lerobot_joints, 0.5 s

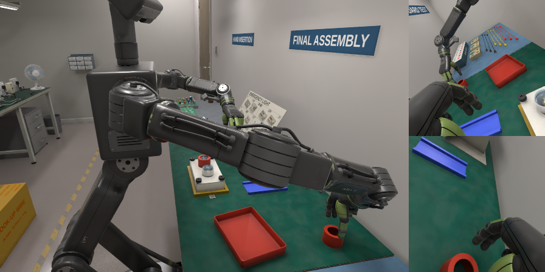R joints 81 44 -106 55 137 -54 -79, 574 -292 67, 0 0 -100, 35 94 0, 68, tips 15 5 124, 24 88 125, 6 88 125, -10 40 66, -22 39 60. L joints 69 68 -80 109 129 -51 -61, 389 166 175, -7 -31 -95, -13 94 -30, 65, tips 15 -7 124, 24 -86 126, 6 -87 125, -10 -40 66, -21 -39 59. Torso joints 457. Base. Camera 105 -784 564, 17 92 -37, 98 -18 -1
{"right_j1.pos": 80.9, "right_j2.pos": 44.0, "right_j3.pos": -106.2, "right_j4.pos": 55.1, "right_j5.pos": 137.4, "right_j6.pos": -53.8, "right_j7.pos": -78.8, "right_grip.pos": 71, "right_thumb_x.pos": 14.7, "right_thumb_y.pos": 4.9, "right_thumb_z.pos": 124.0, "right_index_x.pos": 23.9, "right_index_y.pos": 88.4, "right_index_z.pos": 125.4, "right_middle_x.pos": 6.2, "right_middle_y.pos": 88.5, "right_middle_z.pos": 125.0, "right_ring_x.pos": -9.8, "right_ring_y.pos": 39.9, "right_ring_z.pos": 65.6, "right_little_x.pos": -21.7, "right_little_y.pos": 38.7, "right_little_z.pos": 59.5, "left_j1.pos": 68.5, "left_j2.pos": 67.7, "left_j3.pos": -80.3, "left_j4.pos": 109.5, "left_j5.pos": 128.6, "left_j6.pos": -51.0, "left_j7.pos": -60.6, "left_grip.pos": 68, "left_thumb_x.pos": 15.0, "left_thumb_y.pos": -6.6, "left_thumb_z.pos": 124.2, "left_index_x.pos": 24.2, "left_index_y.pos": -86.3, "left_index_z.pos": 125.6, "left_middle_x.pos": 5.8, "left_middle_y.pos": -86.8, "left_middle_z.pos": 125.3, "left_ring_x.pos": -10.0, "left_ring_y.pos": -40.0, "left_ring_z.pos": 65.9, "left_little_x.pos": -21.3, "left_little_y.pos": -39.0, "left_little_z.pos": 59.2, "t1.pos": 457.1, "forward.pos": 0.0, "left.pos": 0.0, "turn_left.pos": 0.0}

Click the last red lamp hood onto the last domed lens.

{"right_j1.pos": 78.5, "right_j2.pos": 42.2, "right_j3.pos": -107.2, "right_j4.pos": 52.0, "right_j5.pos": 140.0, "right_j6.pos": -52.7, "right_j7.pos": -82.2, "right_grip.pos": 72, "right_thumb_x.pos": 14.7, "right_thumb_y.pos": 4.9, "right_thumb_z.pos": 123.9, "right_index_x.pos": 23.9, "right_index_y.pos": 88.5, "right_index_z.pos": 125.4, "right_middle_x.pos": 6.2, "right_middle_y.pos": 88.9, "right_middle_z.pos": 125.0, "right_ring_x.pos": -9.8, "right_ring_y.pos": 39.9, "right_ring_z.pos": 65.6, "right_little_x.pos": -21.4, "right_little_y.pos": 38.8, "right_little_z.pos": 59.3, "left_j1.pos": 68.2, "left_j2.pos": 67.5, "left_j3.pos": -80.4, "left_j4.pos": 109.3, "left_j5.pos": 128.5, "left_j6.pos": -50.7, "left_j7.pos": -60.8, "left_grip.pos": 68, "left_thumb_x.pos": 15.0, "left_thumb_y.pos": -6.3, "left_thumb_z.pos": 123.9, "left_index_x.pos": 24.2, "left_index_y.pos": -86.3, "left_index_z.pos": 125.6, "left_middle_x.pos": 5.8, "left_middle_y.pos": -86.6, "left_middle_z.pos": 125.2, "left_ring_x.pos": -10.0, "left_ring_y.pos": -40.0, "left_ring_z.pos": 65.3, "left_little_x.pos": -21.0, "left_little_y.pos": -39.0, "left_little_z.pos": 59.2, "t1.pos": 459.4, "forward.pos": 0.0, "left.pos": 0.0, "turn_left.pos": 0.0}
